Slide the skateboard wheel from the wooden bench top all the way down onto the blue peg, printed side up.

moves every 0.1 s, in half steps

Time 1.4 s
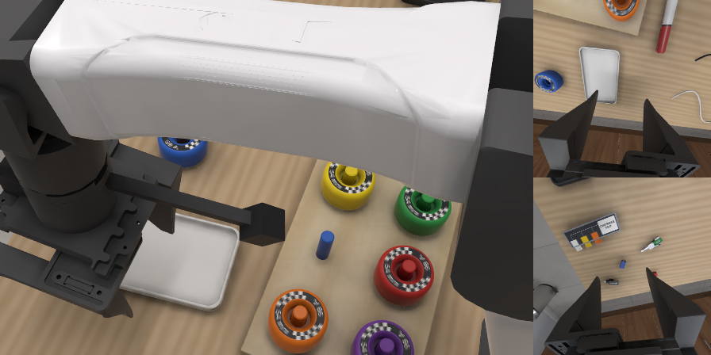C558 R523617439500600498472498404075 L483619299500600502473502404075

hold
L502502510498502498500
L503504526496506499500
L506504548493512497500
L507506576493518497500
L505510597493526497500
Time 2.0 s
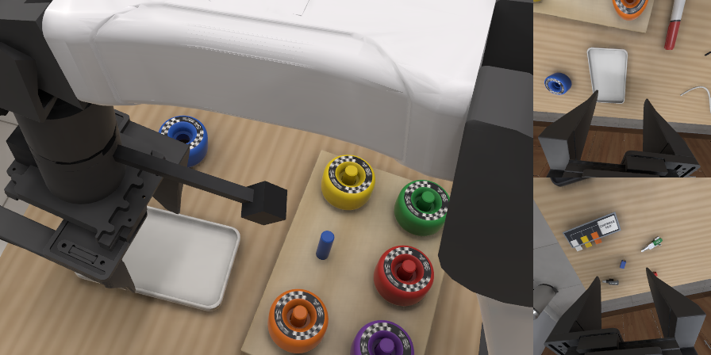C558 R523617439500600498472498404075 L483618306500600502466502406075

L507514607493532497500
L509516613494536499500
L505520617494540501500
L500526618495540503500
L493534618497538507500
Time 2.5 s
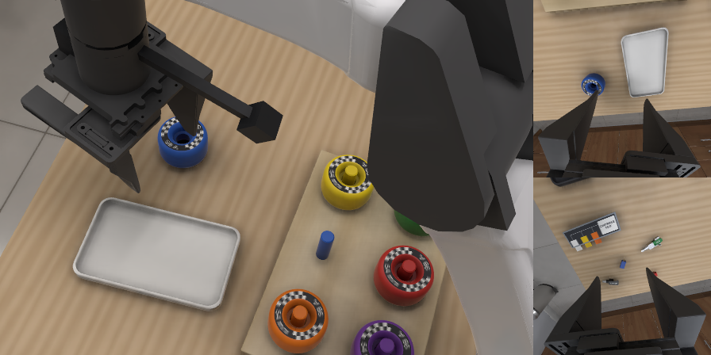C558 R523617439500600498472498404075 L484621329498600503445501416075

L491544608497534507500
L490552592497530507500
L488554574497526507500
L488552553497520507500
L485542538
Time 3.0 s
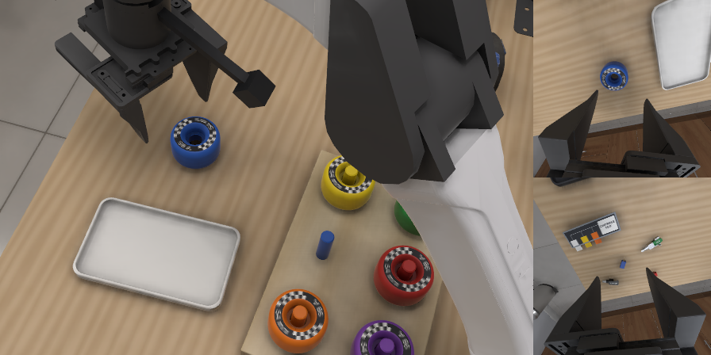C558 R523617439500600498472498404075 L485628344497600503433500426075

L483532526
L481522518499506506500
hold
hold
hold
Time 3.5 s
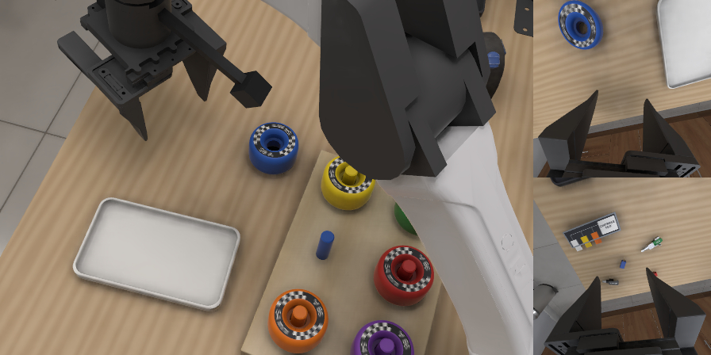C558 R523617439500600498472498404075 L484629346496600503432500427075

hold
L510496510503508504500
L533482512506512501500
L560480512506518499500
L580476512504522497500
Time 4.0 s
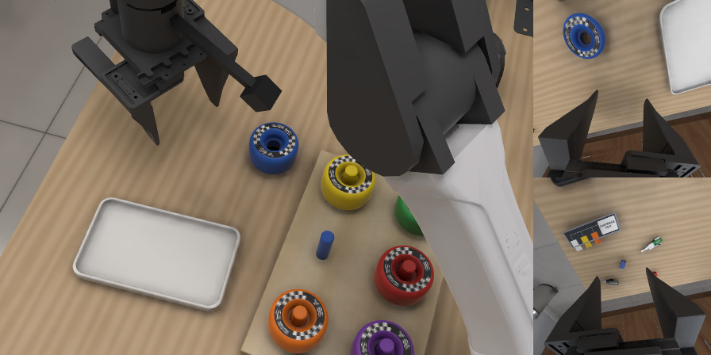C558 R523617439500600498472498404075 L489631345499600501430500429075

L578472513506522499500
L564478514508518500500
L543486510508512500500
L524494507506508501500
hold
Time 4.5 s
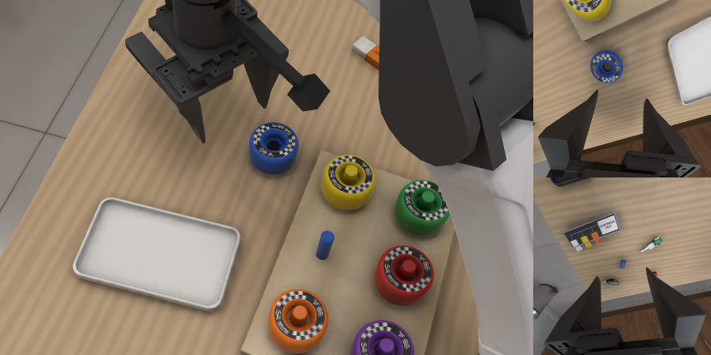C558 R523617439500600498472498404075 L500630345502600500425501434075

hold
L502488512
hold
hold
hold
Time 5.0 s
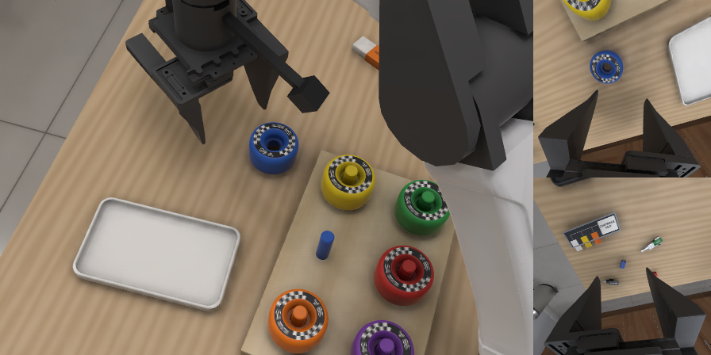C558 R523617439500600498472498404075 L500631346502600500424501435075

L512482510509506504500
L525480511509510504500
L541480510509512502500
L553478510509516502500
L553482508509516502500
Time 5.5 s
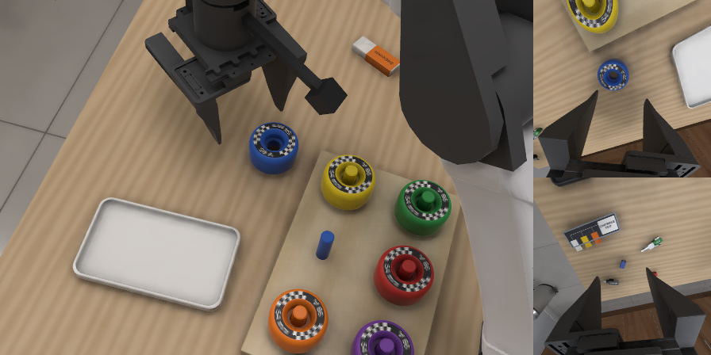C558 R523617439500600498472498404075 L505630345503600499422501438075

L546486507
L532490508509506502500
L520492510509500502500
hold
hold
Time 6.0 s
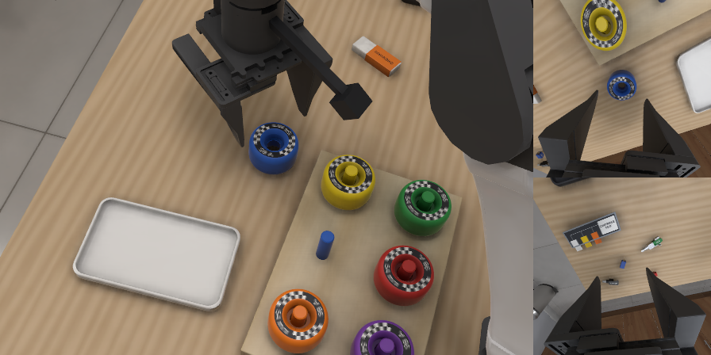C558 R523617439500600498472498404075 L510631345503600498420501441075

hold
hold
L506500517513496505500
L504514520516496507500
L507528515
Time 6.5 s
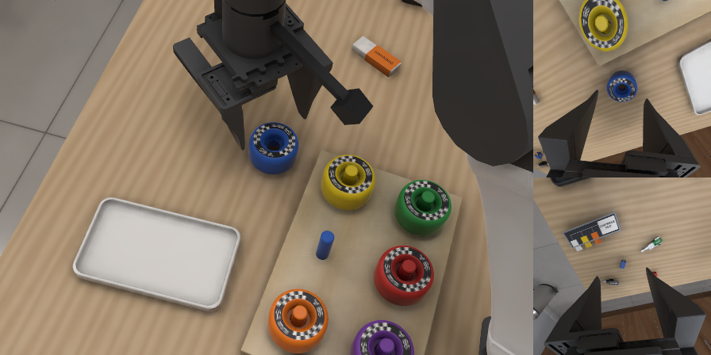C558 R523617439500600498472498404075 L510633344503600499420502440075

L508538511511498506500
L509552506506498501500
L511562504502498498500
L509554506501498496500
L507544507499498496500
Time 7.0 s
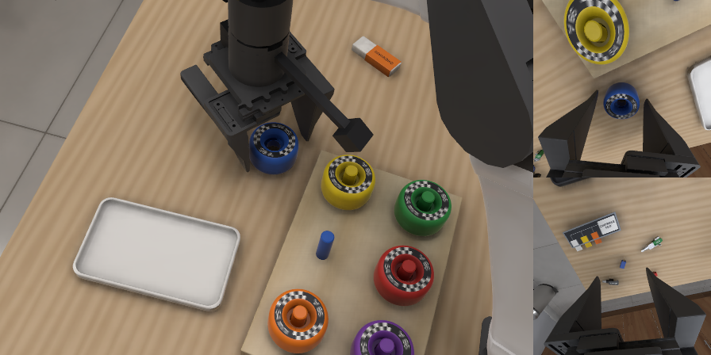C558 R523617439500600498472498404075 L512641343503600499420501440075

L507536507
hold
hold
hold
L511522504499498496466
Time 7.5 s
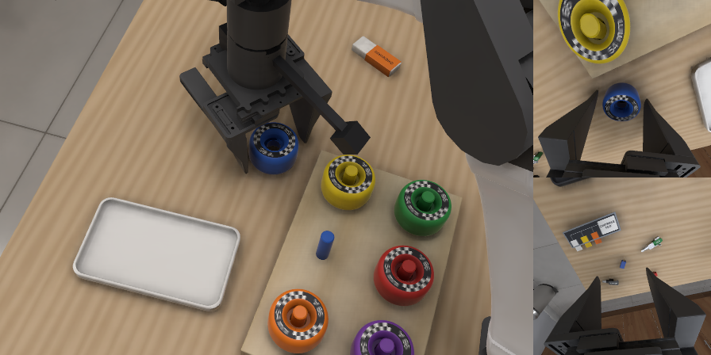C558 R523617439500600498472498404075 L511642343503600499420501440075

hold
hold
hold
L511514502
L516480497
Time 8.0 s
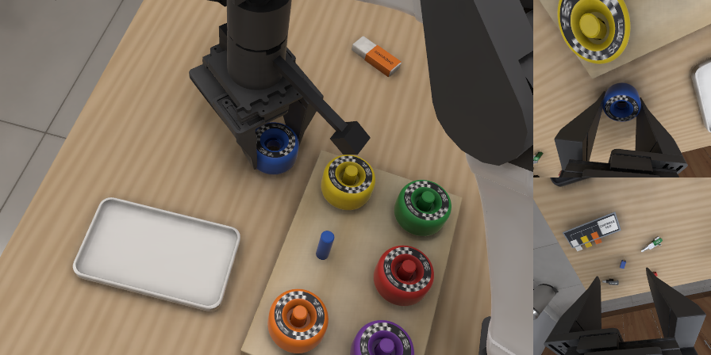C558 R523617439500600498472498404075 L511642343503600499420501440053

L520440488499496494500
L518408480497490495500
L512378477499486496500
L493354485506484507500
L483350485511484514500
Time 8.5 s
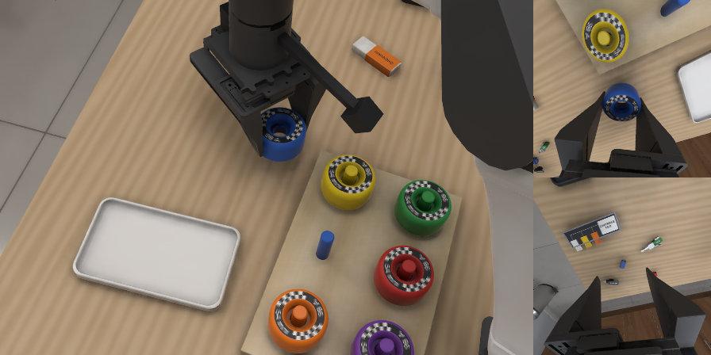C558 R523617439500600498472498404075 L512631342504600498422501437053

L492382453509486514500
L511424414
L531460380499488504500
L543486361494488501500
L538496374497488505500
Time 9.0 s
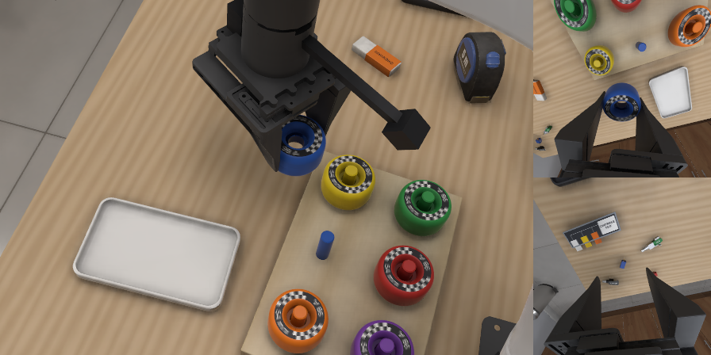C558 R523617439500600498472498404075 L515620326501600500428501431053

L526500399502490510500
L516516427502494508500
L508534447496496501500
L501542465493500497500
L496538478
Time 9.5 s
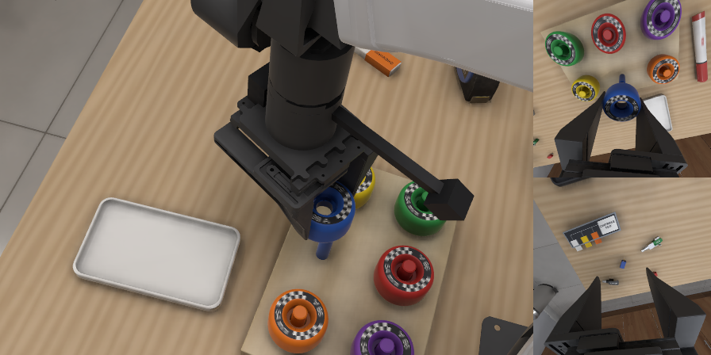C558 R523617439500600498472498404075 L521623313503600497432500427053

L493528487496502501500
hold
L491514496498502502500
hold
hold
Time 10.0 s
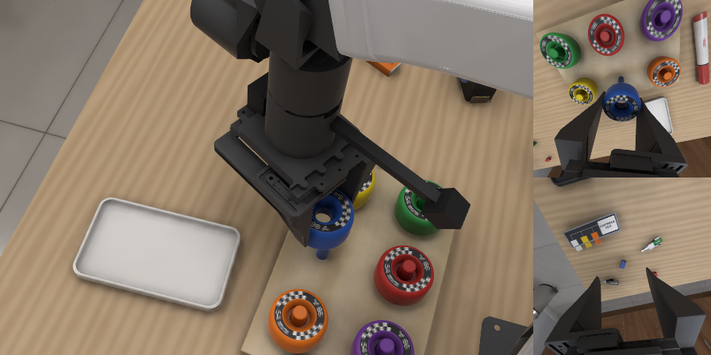C558 R523617439500600498472498404075 L521625313503600497432500427053

hold
hold
L495512495498500500500
L499514494496496501500
L503518495496492499500
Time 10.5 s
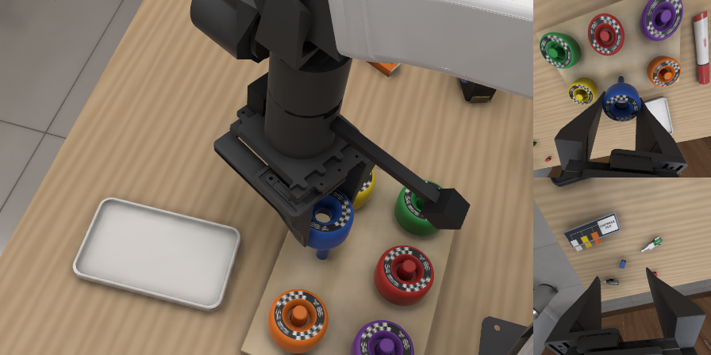C558 R523617439500600498472498404075 L521625313503600497432500427053

L507520496496488499500
L510520500497484496500
L511522502497482496500
L509524502498484498500
L507526503
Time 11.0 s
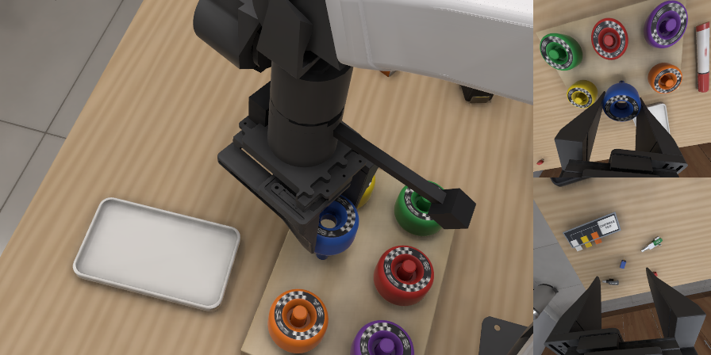C558 R523617439500600498472498404075 L522627312505600496436500423053

L503528504
L500528502500494500500
L498528502
L498530502
L498530502500496500500
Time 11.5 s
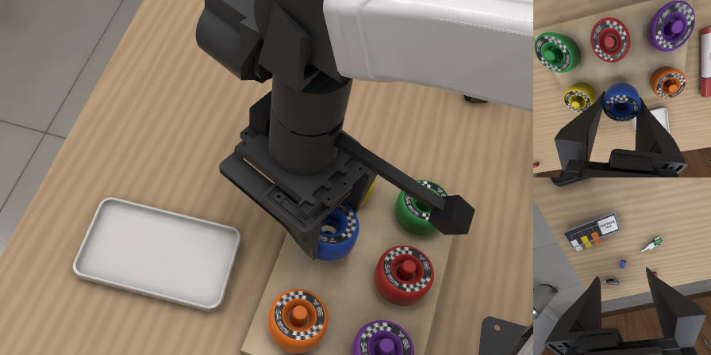C558 R523617439500600498472498404075 L523630312505600496437500422053

L498532502
L500532502
L500532502500496502500
L498530502
L498530502
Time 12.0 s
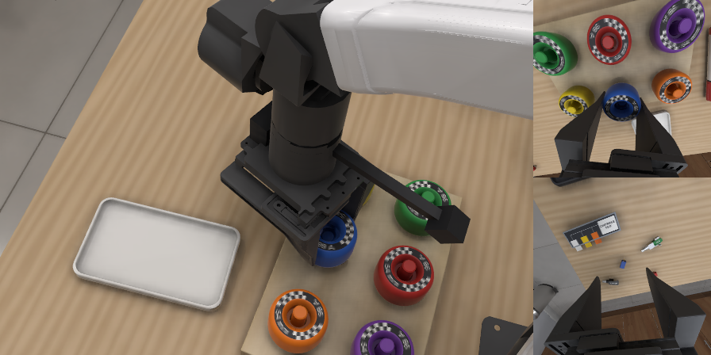C558 R523617439500600498472498404075 L523633312504600496438500422053

L498528500
L498530500
L498530500
L498530500500498500500
L498530500
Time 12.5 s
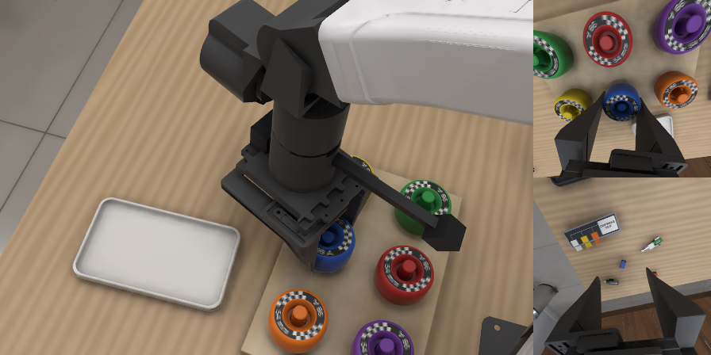C558 R523617439500600498472498404075 L523636312504600497438500422053

L498530500502498502500
L498530500
L500530500
L498528500
hold
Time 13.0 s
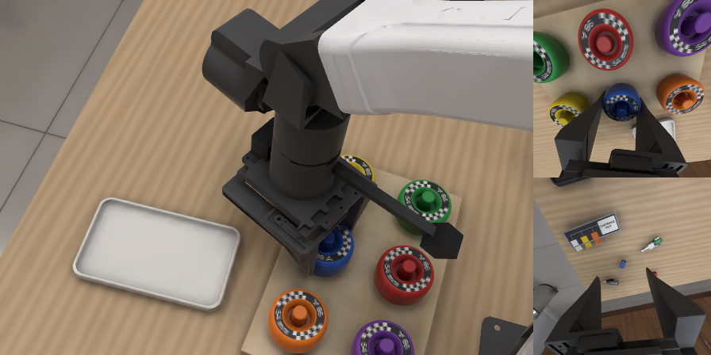C558 R523617439500600498472498404075 L523639312503600498438500422053

hold
L498522500500498500516
hold
L498520500500498500500
hold
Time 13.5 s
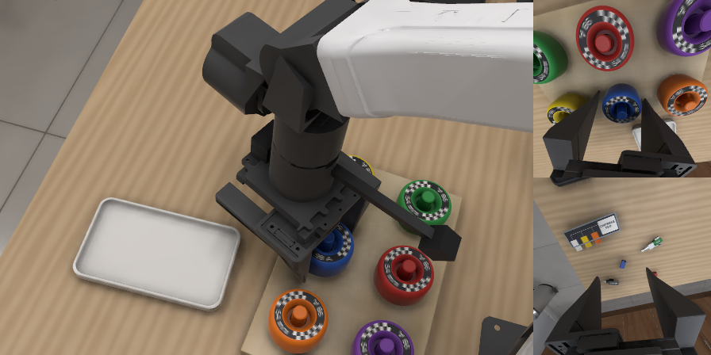C558 R523617439500600498472498404075 L523640312503600498438500422069

L500506498
L505478495
L512446489498498498500
L519416484495498495500
L520386486495498495500
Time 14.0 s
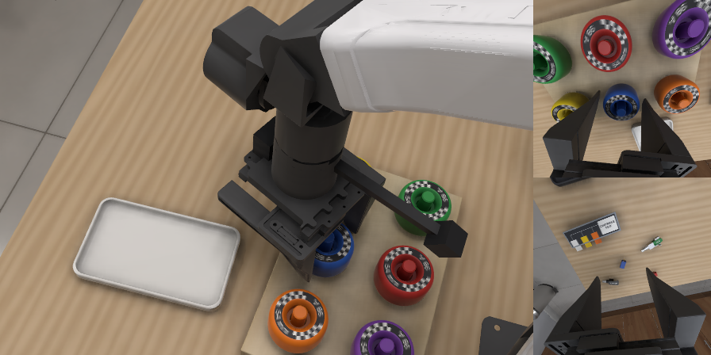C558 R523617439500600498472498404075 L524635311504600497438500422069

L509370494500496500500
L504374499502496502500
L504394497503496504500
L504418497502498502500
hold
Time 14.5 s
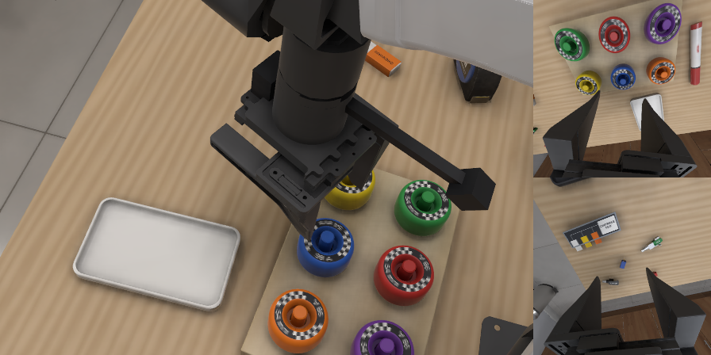C558 R523617439500600498472498404075 L522618313500600500438500422069

L509466492
L509476492500498500500
hold
L504482497
hold
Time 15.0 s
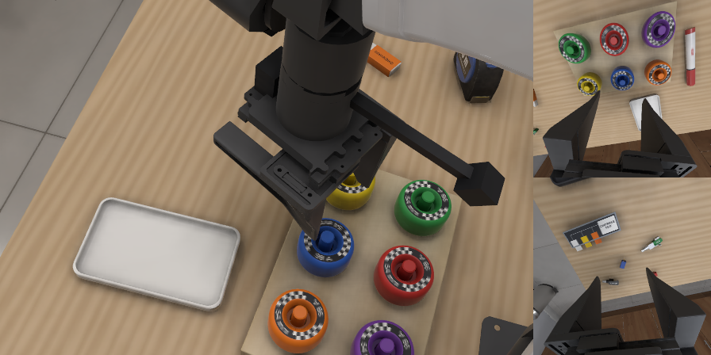C558 R523617439500600498472498404075 L523616312502600499438500422069

hold
hold
hold
hold
hold
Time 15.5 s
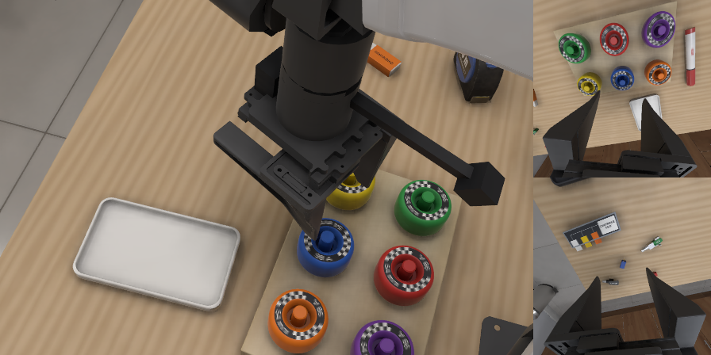C558 R523617439500600498472498404075 L523616312502600499438500422069

hold
hold
hold
hold
hold
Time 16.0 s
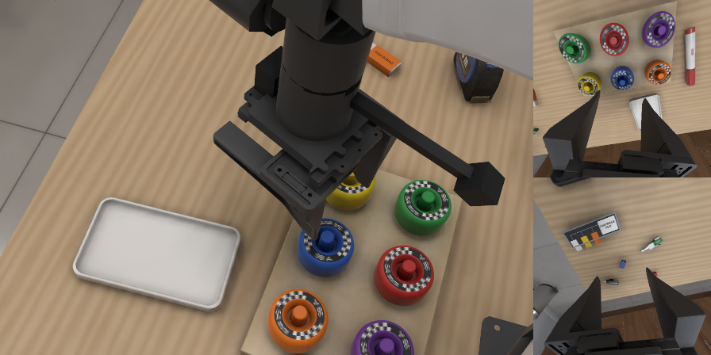C558 R523617439500600498472498404075 L523616312502600499438500422069

done
